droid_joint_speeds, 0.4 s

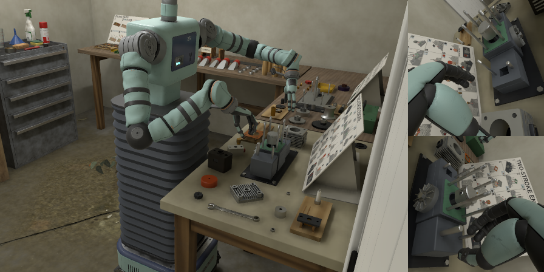R joints 19 32 -23 129 61 -90 17, 413 -122 170, 29 -5 -96, 57 81 13, 20, tips 12 23 105, 18 56 105, 4 56 105. L joints 40 64 -38 102 109 -70 -10, 466 235 179, 0 -1 -100, -45 89 0, 81, tips 13 14 101, 18 -93 102, 3 -93 103. Torso joints 322. Base. Camera 817 -1274 694, -41 82 -41, 89 46 3

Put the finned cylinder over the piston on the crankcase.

[-0.03, 0.13, 0.32, 0.02, 0.31, -0.38, 0.67, 0.75, 0.000, 0.000, 0.000, 0.000, 0.000, 0.000, 0.000, 0.000, 0.000, 0.11, -0.35, -0.06, -0.69, 0.45, -0.42, -1.01, 0.00, 0.000, 0.000, 0.000, 0.000, 0.000, 0.000, 0.000, 0.000, 0.000, -0.002, 0.000, 0.000, 0.000]
